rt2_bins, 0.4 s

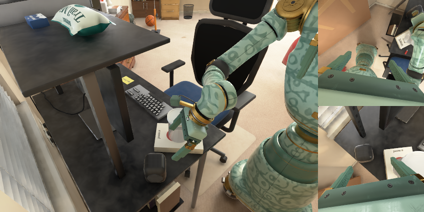R 599 -271 150, 41 -34 -85, -62 -78 2, 110. L 412 -15 411, 0 0 -100, 0 -100 0, 110. Camera 866 -2 629, -47 -60 -65, -77 64 -4

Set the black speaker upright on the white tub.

0 153 133 105 133 135 122 0 128 128 128 128 128 128 0
